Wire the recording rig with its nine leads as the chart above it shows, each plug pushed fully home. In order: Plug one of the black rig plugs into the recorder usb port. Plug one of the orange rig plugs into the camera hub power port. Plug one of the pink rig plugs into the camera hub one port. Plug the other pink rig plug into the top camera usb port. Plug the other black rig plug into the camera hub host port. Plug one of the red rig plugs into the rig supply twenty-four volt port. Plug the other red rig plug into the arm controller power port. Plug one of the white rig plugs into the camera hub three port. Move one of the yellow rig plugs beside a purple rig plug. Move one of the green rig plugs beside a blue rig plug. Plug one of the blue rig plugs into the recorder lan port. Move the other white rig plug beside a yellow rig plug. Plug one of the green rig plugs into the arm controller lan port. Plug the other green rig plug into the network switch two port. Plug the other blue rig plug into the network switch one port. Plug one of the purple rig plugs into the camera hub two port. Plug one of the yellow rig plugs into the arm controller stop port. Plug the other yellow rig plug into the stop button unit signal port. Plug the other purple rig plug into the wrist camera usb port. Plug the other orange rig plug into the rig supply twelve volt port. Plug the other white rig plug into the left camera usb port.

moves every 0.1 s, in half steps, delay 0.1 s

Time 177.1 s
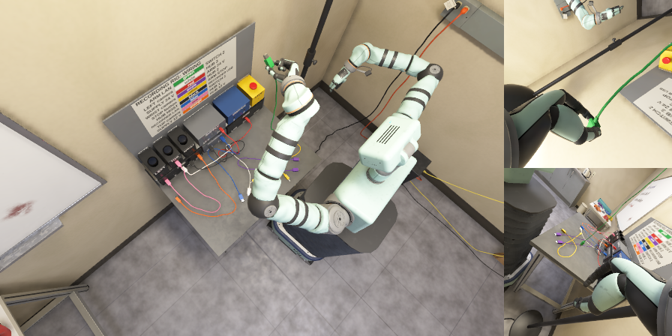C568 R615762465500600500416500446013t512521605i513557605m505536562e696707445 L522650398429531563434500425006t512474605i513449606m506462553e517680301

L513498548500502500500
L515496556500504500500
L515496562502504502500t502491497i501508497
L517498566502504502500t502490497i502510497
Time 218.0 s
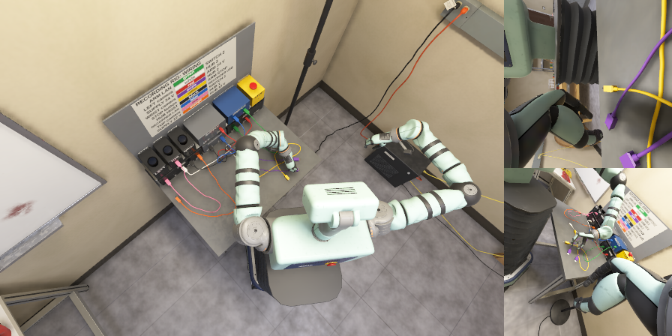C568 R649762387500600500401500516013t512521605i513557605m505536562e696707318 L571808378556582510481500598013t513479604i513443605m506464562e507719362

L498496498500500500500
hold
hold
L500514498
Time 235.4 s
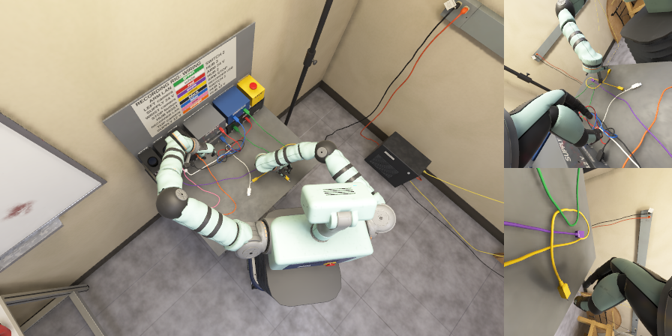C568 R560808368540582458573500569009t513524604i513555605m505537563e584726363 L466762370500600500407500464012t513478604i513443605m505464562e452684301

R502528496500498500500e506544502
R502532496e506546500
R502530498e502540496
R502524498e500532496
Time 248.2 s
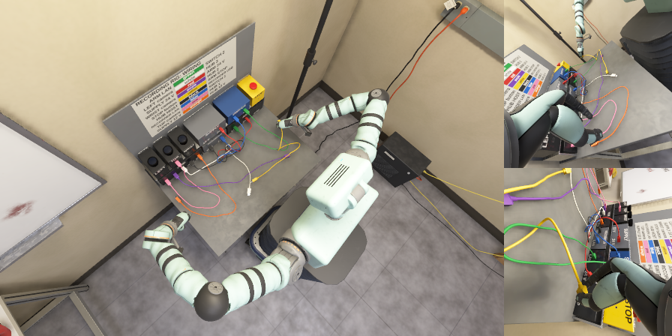C568 R551798435482582554405500469002t513529604i513550605m506538553e642720422 L448762298500600500455500411012t513478604i513443605m505464562e484684237

R469528544498454500500t500508498i501492498
R459530552500452502500t500509497i501490497
R455526555502460502500t501511496i502489496
R455526547504470500500t501513495i502487495
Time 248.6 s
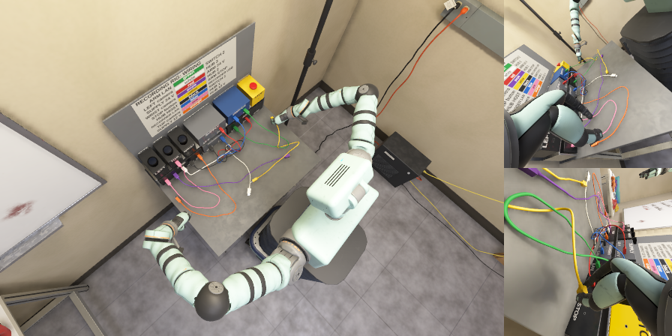C568 R542805446465582545421500439002t512530604i513550605m506538553e624716426 L448762298500600500455500411012t513478604i513443605m505464562e484684237

R460524534502482500500t502514494i503485494
R470522524500492500500t502516494i502484494
R482516514
R492510508502500500500
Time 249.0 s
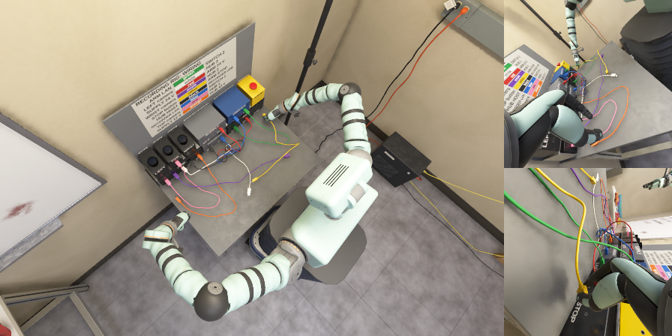C568 R535810452461582542427500432001t512530604i513550605m506538553e614719427 L447762298500600500455500411012t513478604i513443605m505464562e484684237

R498504504t502513496i503486495
R500500500t501507498i501492497
Rt501506499i501493498
Rt501506498
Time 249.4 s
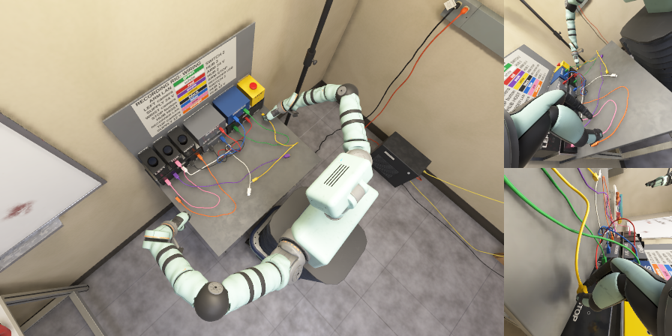C568 R534811453461581543426501432002t512529604i513550605m506538553e611721427 L448762298500600500455500411012t513478604i513443605m505464562e484684237

hold
hold
hold
hold
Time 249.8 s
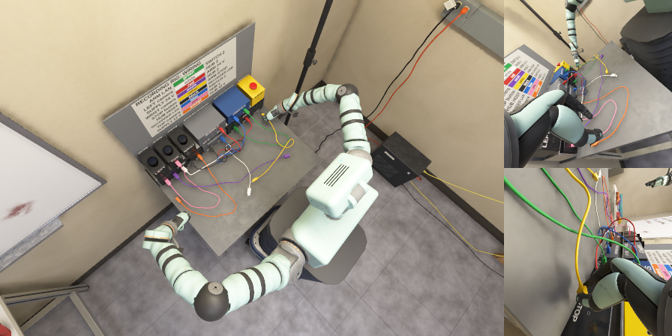C568 R534811453461581543426501432002t512529604i513550605m506538553e612721427 L448762298500600500455500411012t513478604i513443605m505464562e484684237

hold
hold
hold
hold
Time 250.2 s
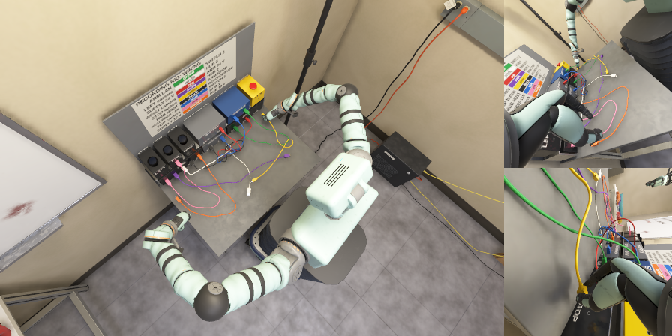C568 R534811453461581543426501432002t512529604i513550605m506538553e612721427 L448762298500600500455500411012t513478604i513443605m505464562e484684237

R494496506
R488496512
R484496516500498500500
R482498518
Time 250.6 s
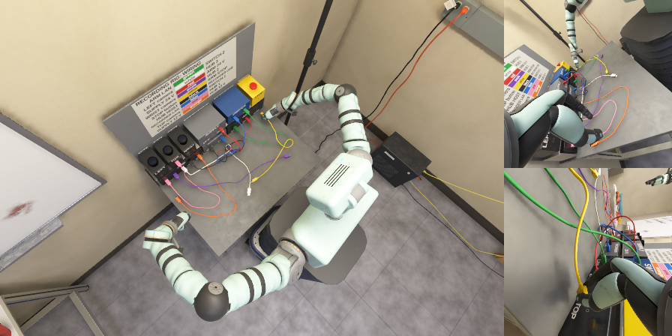C568 R532811455461581543427501432002t512529604i513550605m506538553e610722427 L448762298500600500455500411012t513478604i513443605m505464562e484684237

R484498514
R490496510
R494496508
R496496508
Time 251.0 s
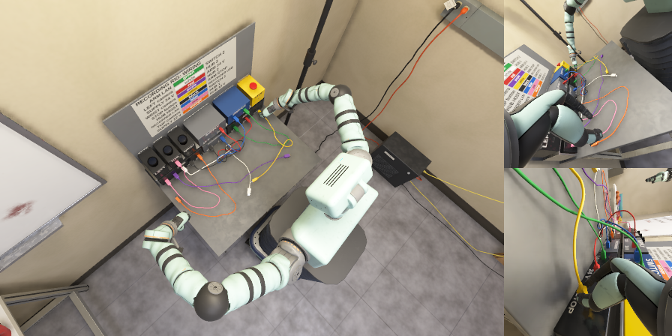C568 R528811458461581543427501432002t512529604i513550605m506538553e604723427 L448762298500600500455500411012t513478604i513443605m505464562e484684237

hold
Rt501508498i501492497
Rt501509497i501490496
Rt501511496i502489496
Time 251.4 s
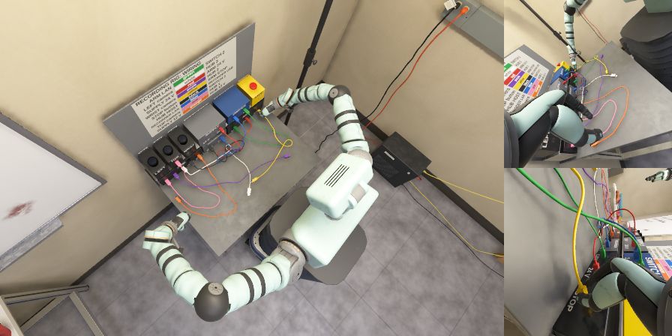C568 R528811459461581543427501432002t513529604i513550605m506538553e604723427 L448762298500600500455500411012t513478604i513443605m505464562e484684237

R500498502t502516494i503485494
R496498508t503526488i505475488m500500501
R492498514t505533481i507468480
R490500516t504533481
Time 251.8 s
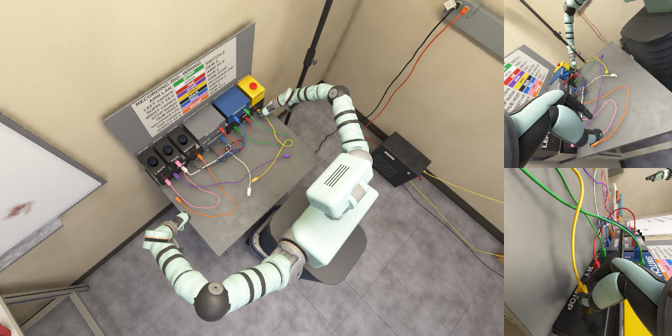C568 R527811460461581543427500432001t513530604i514549605m506538553e603724427 L448762298500600500455500411012t513478604i513443605m505464562e484684237

R494500516i507467480
R494500516m500500499
R494500518
R494500516
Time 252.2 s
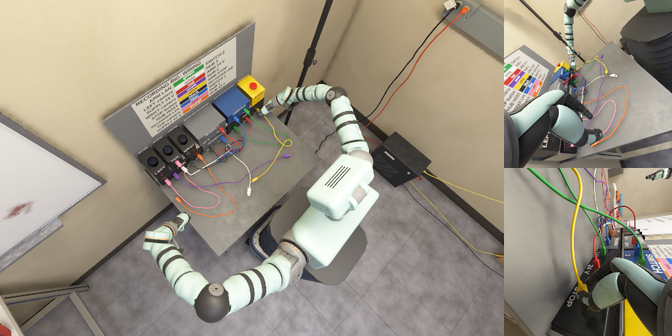C568 R526811461460582542427500431000t514532603i514550605m506538553e601725427 L448761298500600500455500411012t513478604i513443605m505464562e484684237

R496500510
R498498502
R502498496
R502498498
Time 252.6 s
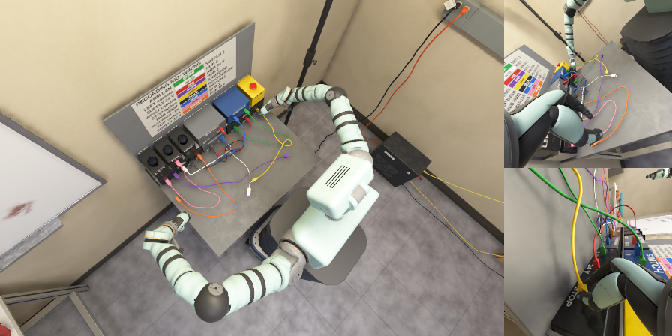C568 R526811461461581543427501431000t513531603i513550605m506538553e601725427 L448762298500600500455500411012t513478604i513443605m505464562e484684237

hold
hold
Rt503525488i505473486
Rt501509497i502490497
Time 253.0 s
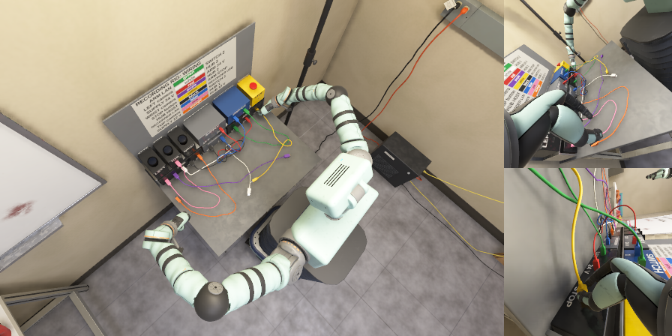C568 R526811461461581543427501432000t513531603i513550605m506538553e601724427 L448762298500600500455500411012t513478604i513443605m505464562e484684237

Rt500499500i500501500
Rt500499500
Rt500499500i499501500
Rt500498500i500502500
Rt500497500i500503500
Rt500497499i500503499
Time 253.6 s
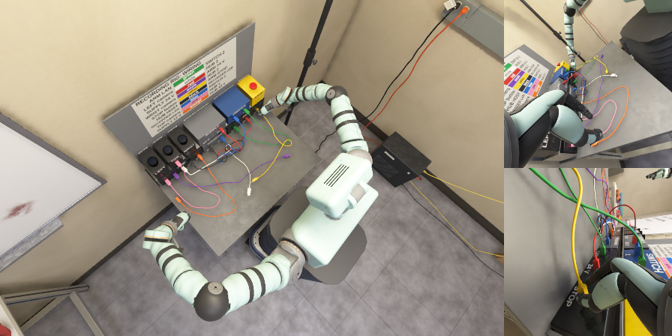C568 R526811461461581543427501432004t513529604i513553606m506538553e601724427 L448762298500600500455500411012t513478604i513443605m505464562e484684237

Rt500497500i500501500m500499503
Rt500497501m500500505
R504494496m500500506
R508486492m500500505
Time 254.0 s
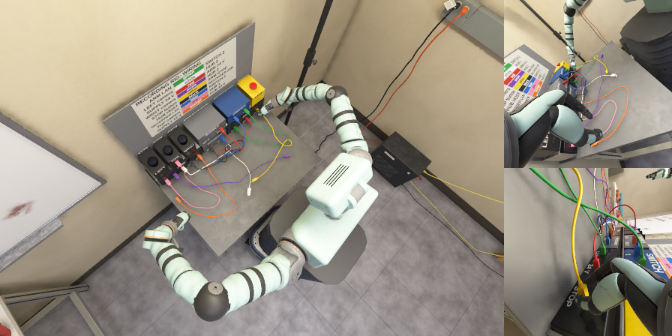C568 R526811461461581543427501432009t513524604i513555605m506537556e602724427 L448762298500600500455500411012t513478604i513443605m505464562e484684237

R514476486500498500500m500501503
R524466476498494500500m500500502
R532460464498488500500
R543458448500478500500m499500501
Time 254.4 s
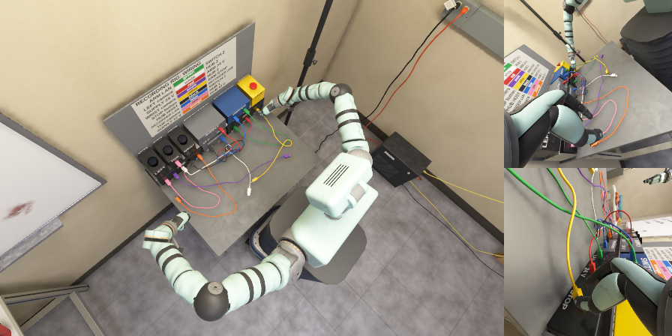C568 R529807458460582542428500430010t513524604i513555606m506538560e606720427 L448762298500600500455500411012t513478604i513443605m505464562e484684237

R551460435500468500500m499500501e558466495
R551462427498462500500m500500501e560480495
R545468421498462500500i499500500e548482493
R529476412498462500500m500499501e528484494
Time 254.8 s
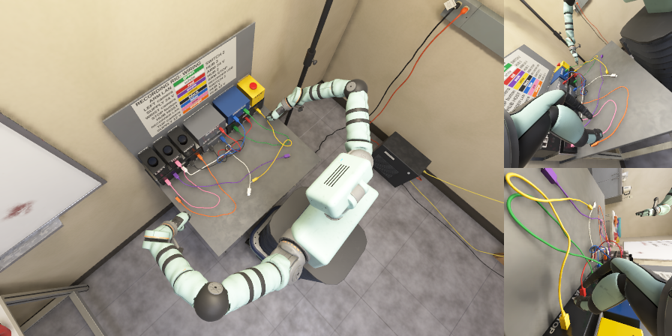C568 R539799444452581533445501417010t513524604i513555606m505537561e619712426 L448762298500600500455500411012t513478604i513443605m505464562e484684237

R511484404498460498500
R497490398498460498500
R489492394498460500500
R485494394498460500500
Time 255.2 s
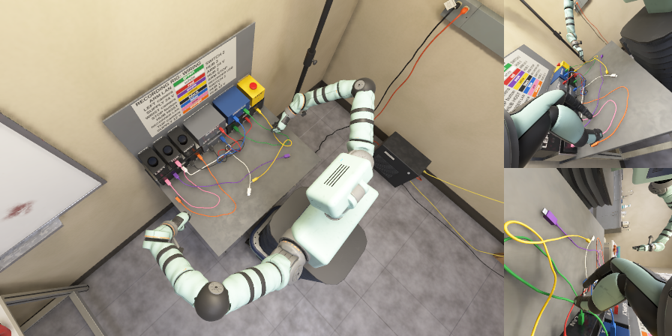C568 R542795424445581518470501405009t513524604i513555606m505536562e622708425 L448762298500600500455500411012t513478604i513443605m505464562e484684237

R481496396500460500500
R473502398500462500500
R465508400498462498500
R461508402498462498500
